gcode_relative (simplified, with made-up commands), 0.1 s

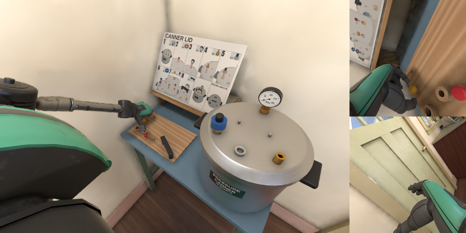R 365 -452 282, 96 22 -16, 23 -97 6, 96, tips 15 -12 123, 21 106 124, 4 106 125, -13 107 122, -28 104 102. L 468 583 39, 7 46 -88, -99 16 0, 26, tips 15 -18 124, 15 -75 126, 7 -43 74, -10 -40 66, -21 -39 59. Base. Head 38 38. Camera 120 53 606, 55 48 -68, 61 -79 -7

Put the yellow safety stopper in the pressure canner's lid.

T2 G91 G1 X0.0 Y0.4 Z-2.0 A0.0 B0.0 C0.0 S19.3
T2 M100 (thumb) 0.1 -4.8 -1.0
T2 M100 (index) 0.0 6.1 -1.0
